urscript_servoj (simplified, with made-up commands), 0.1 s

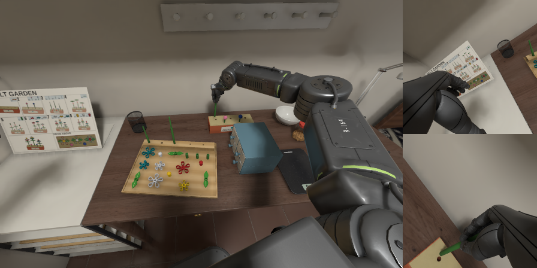R joints 96 44 -105 65 82 -48 28, 691 -322 184, 0 1 -100, 100 -2 0, 0, tips 13 34 104, 20 43 105, 4 49 105, -8 34 49, -17 32 45. L joints 156 77 -132 119 88 -74 40, 458 336 353, 0 0 -100, -100 0 0, 81, tips 13 10 103, 18 -89 104, 3 -90 105, -11 -90 102, -24 -88 86. Torso joints 672. Base. Head -21 46. Camera 129 -29 593, 65 -25 -72, -35 -93 0
right: servoj([1.6712, 0.7741, -1.8287, 1.1387, 1.4287, -0.8311, 0.4909])
right: rq_move(255)
right: set_thumb([0.013, 0.034, 0.104])
right: set_index([0.020, 0.043, 0.105])
right: set_middle([0.004, 0.049, 0.105])
right: set_ring([-0.008, 0.034, 0.049])
right: set_little([-0.017, 0.032, 0.045])
left: servoj([2.7140, 1.3526, -2.3121, 2.0800, 1.5383, -1.2982, 0.6941])
left: rq_move(0)
left: set_thumb([0.013, 0.010, 0.103])
left: set_index([0.018, -0.089, 0.104])
left: set_middle([0.003, -0.090, 0.105])
left: set_ring([-0.011, -0.090, 0.102])
left: set_little([-0.024, -0.088, 0.086])
set_torso([0.672])
set_base([0.000, 0.000, 0.0000])
set_head([-0.3629, 0.7998])

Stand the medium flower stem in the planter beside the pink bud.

right: servoj([1.6541, 0.7942, -1.8262, 1.1422, 1.4286, -0.8146, 0.4724])
right: set_thumb([0.013, 0.042, 0.101])
right: set_index([0.019, 0.040, 0.104])
right: set_middle([0.004, 0.044, 0.104])
right: set_ring([-0.008, 0.035, 0.048])
set_base([0.000, 0.000, 0.0004])
